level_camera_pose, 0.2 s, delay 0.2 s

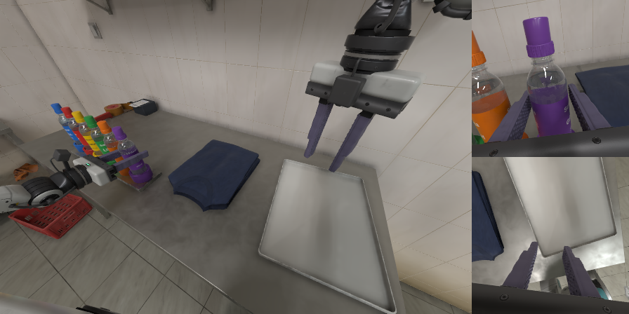R 180 211 249, 0 100 0, 63 0 -77, 44. L -373 370 473, 47 17 87, 88 0 -47, 64. Base. Head 14 40. Camera 505, 0 64 76, 100 0 0
R545553312500600500563500423044 L407593368547517587588500453064 B500500500 E500500

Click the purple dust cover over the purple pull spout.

L400593356547517587588500453064 E501500
